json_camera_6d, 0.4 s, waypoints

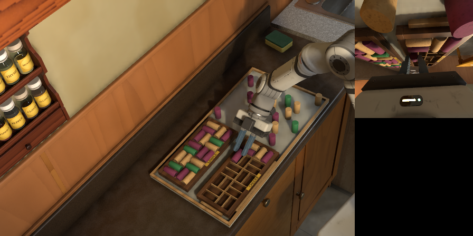R 204 102 1507, -36 89 26, 76 45 -47, 21. Base. Camera 2174, -14 -66 -74
{"arm": {"position": [0.204, 0.102, 1.507], "rotation": [0.532, -0.028, 0.846, 0.764, 0.447, -0.466], "gripper": 0.021}, "base": [0.000, 0.000, 0.000]}

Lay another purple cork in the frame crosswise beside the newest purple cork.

{"arm": {"position": [0.205, 0.106, 1.511], "rotation": [0.524, -0.029, 0.851, 0.770, 0.443, -0.459], "gripper": 0.016}, "base": [0.000, 0.000, 0.000]}
